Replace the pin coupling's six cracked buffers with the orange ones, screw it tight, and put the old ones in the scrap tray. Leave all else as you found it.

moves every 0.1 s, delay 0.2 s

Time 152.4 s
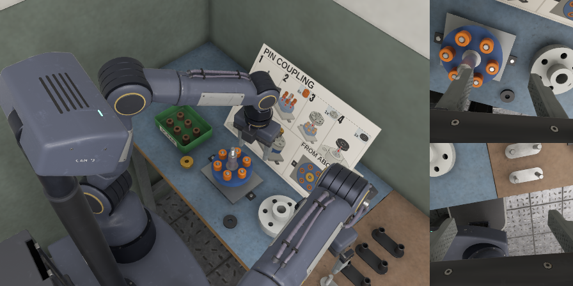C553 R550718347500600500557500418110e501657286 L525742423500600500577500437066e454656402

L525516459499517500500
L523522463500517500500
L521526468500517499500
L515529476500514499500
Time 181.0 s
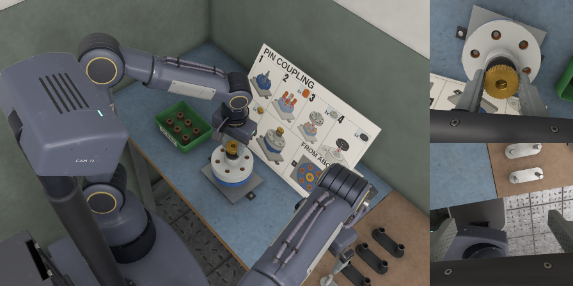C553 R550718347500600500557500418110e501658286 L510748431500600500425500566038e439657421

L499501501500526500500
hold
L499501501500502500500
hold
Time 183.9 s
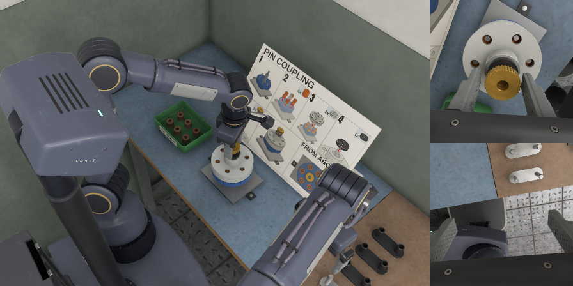C553 R550718347500600500557500418110e501657286 L510748431500600500465500406048e441656416

L498499499500444500500
L499500499500446500500e505498487
L499500500500446500500
L499499500500444500500
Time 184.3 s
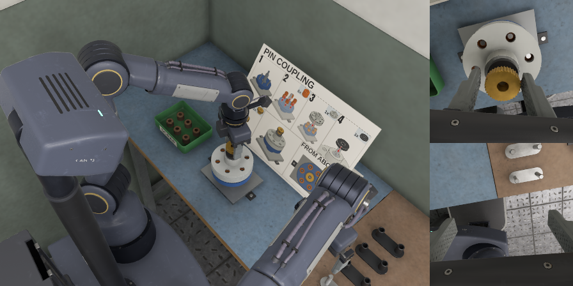C553 R550718347500600500557500418110e501657286 L510748431500600500554500416048e443655411

L499499500500444500500
L499500500500445500500
L499500500500445500500
L499499499500445500500
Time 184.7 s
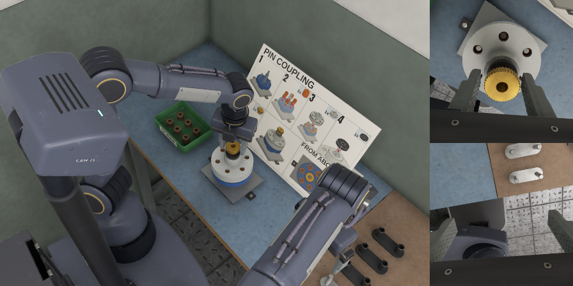C553 R550718347500600500557500418110e501657286 L510748431500600500598500482048e445654406

L499499499500445500500e509500480
L499499500500444500500
L499500500500445500500
L499500500501445500500
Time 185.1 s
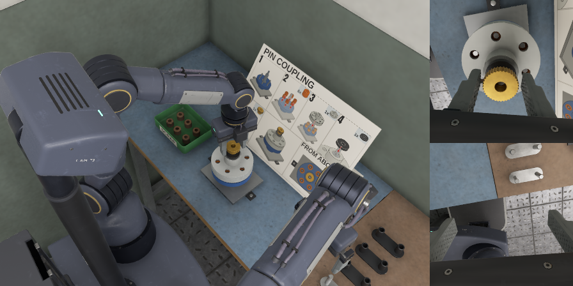C553 R550718347500600500557500418110e501657286 L510748431500600500586500552048e447654400

L499500500501444500500
L499499499500445500500
L499499499500450500500
L499500500500457500500e517509475
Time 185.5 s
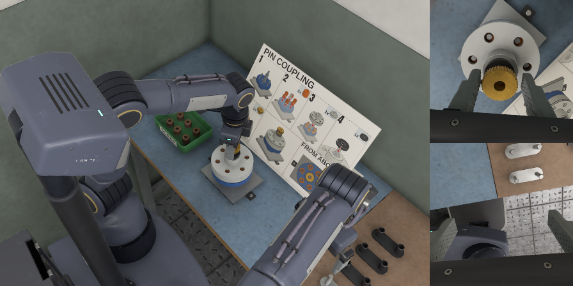C553 R550718347500600500557500418110e501657286 L510748431500600500509500600048e454656388

L499500500500472500500
L499499500500490500500
hold
L498500500500500500477
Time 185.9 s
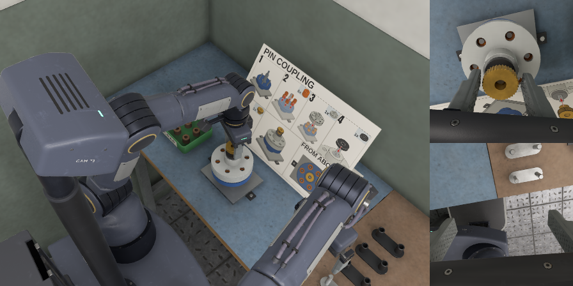C553 R550718347500600500557500418110e501658286 L510748431500600500459500591048e458659381

hold
L499500500
hold
hold
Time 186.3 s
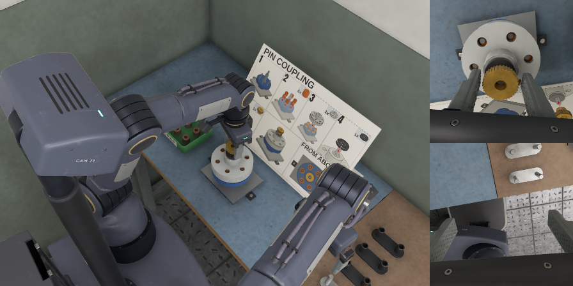C553 R550718347500600500557500418110e501658286 L510748431500600500458500591048e459659381

hold
L499499501500501500500
L499499501500514500500
L499499501500531499500
L499499501500544499500
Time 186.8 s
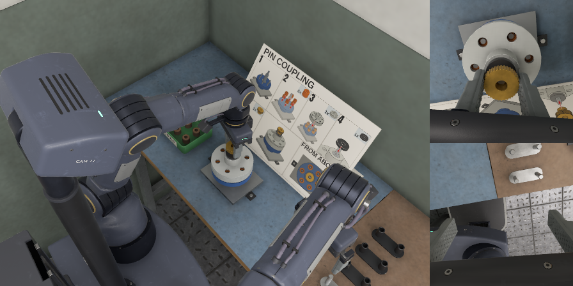C553 R550718347500600500557500418110e501658286 L510748431500600500465500594038e458658382

L499499501500552500500
L499499501500555500500
L499499501500556500500
L499499501500557500500
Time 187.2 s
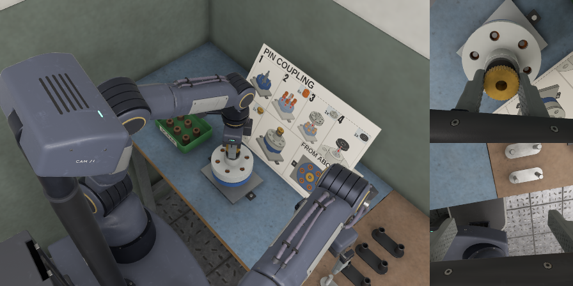C553 R550718347500600500557500418110e501658286 L510748431500600500525500597038e453656389

L499499501500557500500
L499499501500556500500
L499499501500556500500
L499499501500556500500
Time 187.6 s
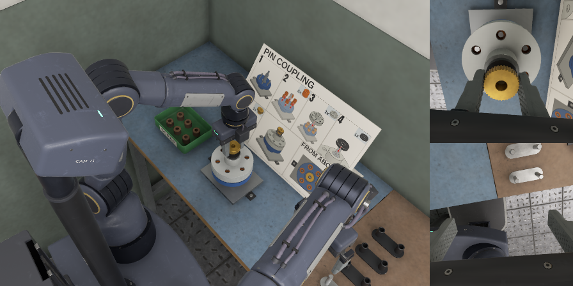C553 R550718347500600500557500418110e501658286 L510748431500600500588500547038e448655399

L499499501499557500500e495501513
L499499501500557500500
L499499501500556500500
L499499501500556500500
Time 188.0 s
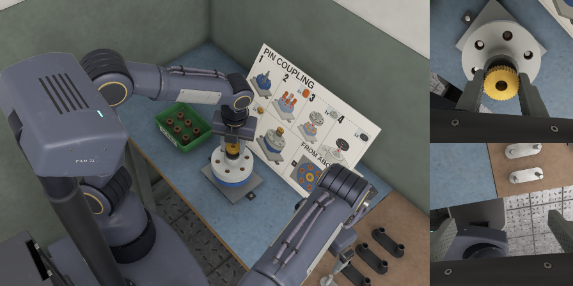C553 R550718347500600500557500418110e501658286 L510748431500600500594500467038e445655406

L499499501500556500500
L499499501500556500500
L499499501500555500500
L500499501500557500500
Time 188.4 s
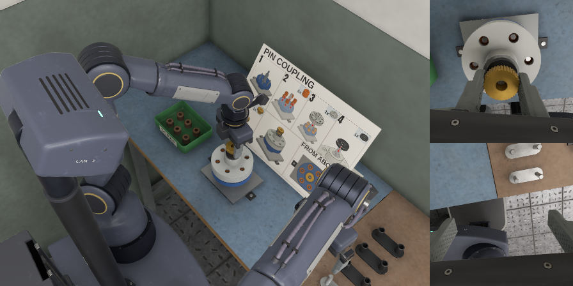C553 R550718347500600500557500418110e501658286 L510749431500600500531500405038e442655412

L500499501500556500500
L500499501500556500500
L499499501500557500500e498501506
L499499501500556500500
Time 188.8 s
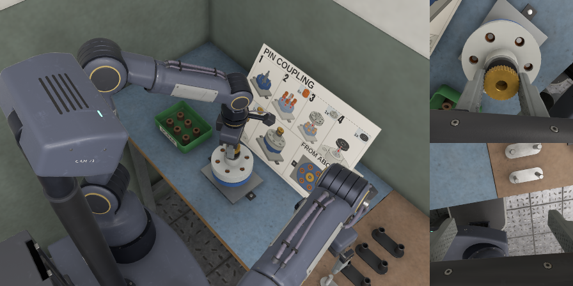C553 R550718347500600500557500418110e501658286 L510749431500600500460500408038e441656415

L499499501500555500500
L499499501500556500500
L499499501500556500500
L499499501500556500500
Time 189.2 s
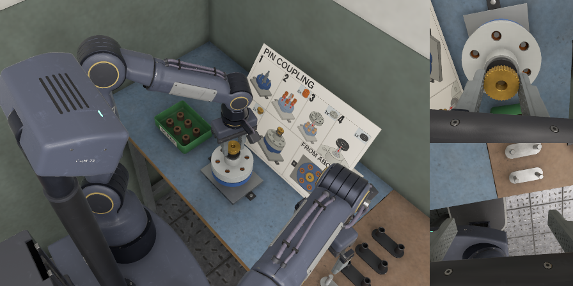C553 R550718347500600500557500418110e501658286 L510749431500600500406500467038e440657418

L499499501500557500500
L499499501500555500500
L499499501500556500500
L499499501500551500500e500501503
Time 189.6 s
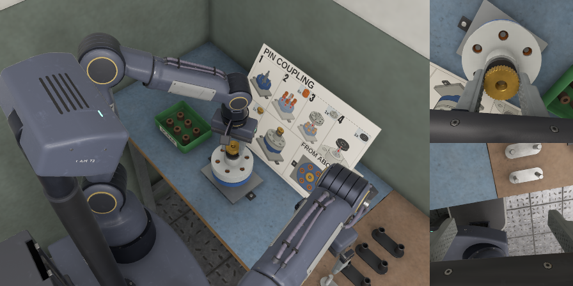C553 R550718347500600500557500418110e501658286 L510749431500600500417500556038e439658422

L499499501500545500500
L499499501500529500500
L499499501500511500500
hold
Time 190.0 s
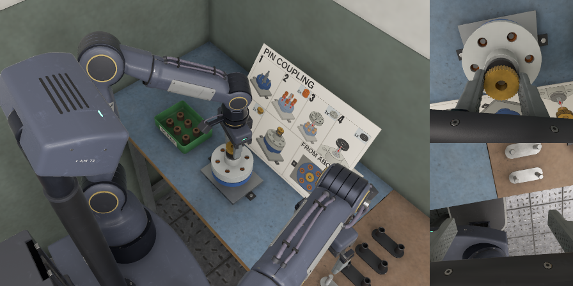C553 R550718347500600500557500418110e501658286 L510749431500600500463500593038e439658423

hold
L499499500
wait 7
L499499500500500500510
hold
hold
hold
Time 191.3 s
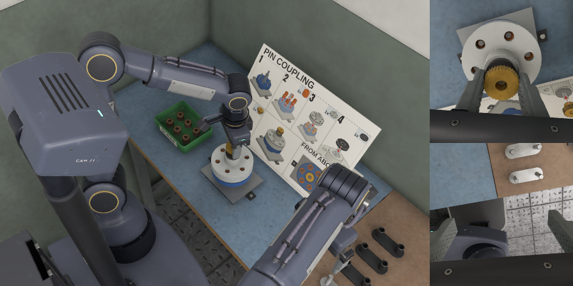C553 R550718347500600500557500418110e501658286 L510749431500600500468500595038e439658424

L499500499500498500500
L499500499500485500500
L499499500500468500500
L499499500500455500500
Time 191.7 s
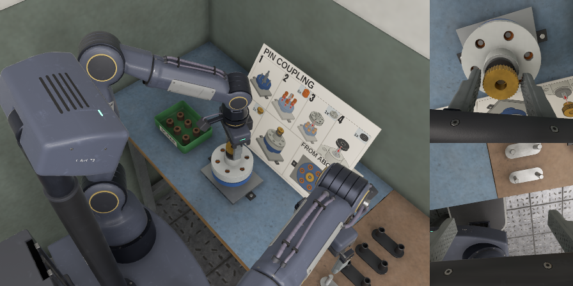C553 R550718347500600500557500418110e501658286 L510749431500600500464500593048e439658424

L499499500500448500500
L499500500500445500500
L499500500500445500500
L499500499500445500500
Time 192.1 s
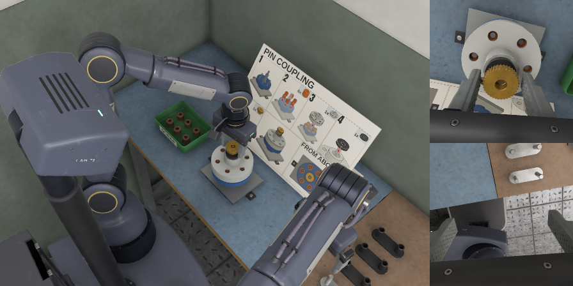C553 R550718347500600500557500418110e501658286 L510749431500600500419500558048e439658422

L499499499500445500500
L499499500500444500500
L499499500500444500500e503497490
L499500499500444500500
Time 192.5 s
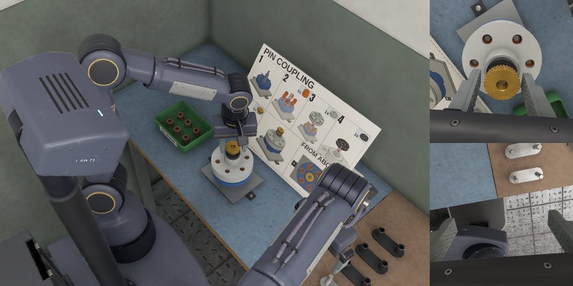C553 R550718347500600500557500418110e501658286 L510749431500600500402500481048e440657420

L499500499500444500500
L499499500500445500500
L499499500500445500500
L499499500500444500500
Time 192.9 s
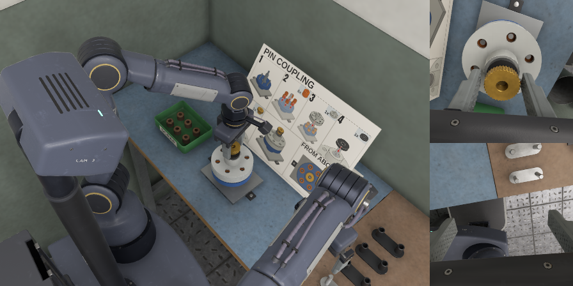C553 R550718347500600500557500418110e501657286 L510749431500600500448500415048e441656416

L499500500500445500500
L499499500500444500500e505498488
L499499499500444500500
L499499499500444500500
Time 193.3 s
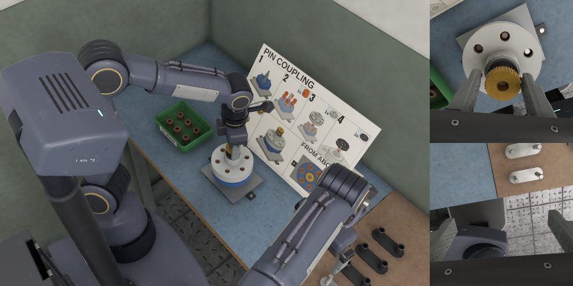C553 R550718347500600500557500418110e501657286 L510749431500600500527500404048e442655413

L499500500500445500500
L499500500500445500500
L499500500500445500500
L499499500500445500500e507500484
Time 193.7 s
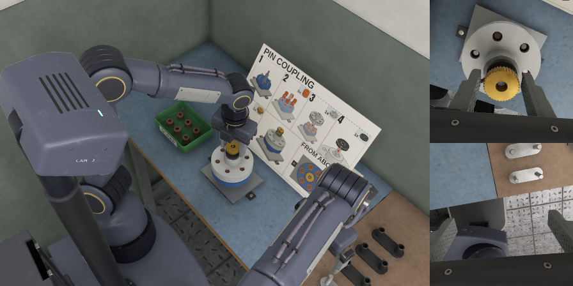C553 R550718347500600500557500418110e501657286 L510749431500600500589500455048e444655408

L499499500500444500500
L499499499500444500500
L499500499500445500500
L498500500500446500500
